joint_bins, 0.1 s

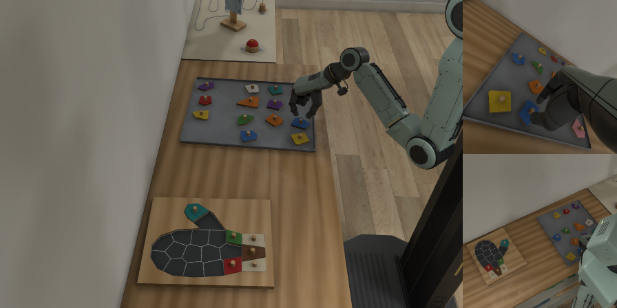R joints 52 -8 125 22 -85 -32, 398 -255 57, 3 0 -100, 96 -26 3, 11, tips 19 35 148, 21 77 150, 8 53 89, -13 48 80. Torso joints 706. Base. Camera 586 976 1046, 3 -72 -70, -100 -5 1

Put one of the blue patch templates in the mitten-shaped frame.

128 127 126 128 132 127 14 128 130 128 128 126 128 128 128 128 128 128 128 128 128 128 128
